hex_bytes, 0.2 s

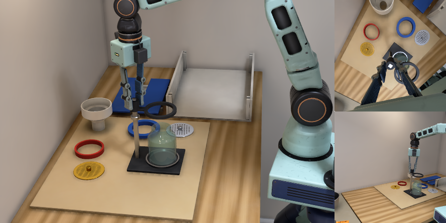R -115 700 1345, -1 100 0, 74 1 67, 27. Camera 913, -1 48 88, 100 3 0

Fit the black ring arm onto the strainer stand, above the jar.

80080183C800800800DDD
